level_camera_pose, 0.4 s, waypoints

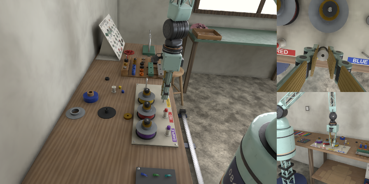R 173 544 830, 0 100 0, 4 0 100, 23. Base. Camera 610, 3 55 84, 100 -6 0
R543636458500600500504500600023 B500500500

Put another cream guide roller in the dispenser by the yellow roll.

R543642457500600500504500600014
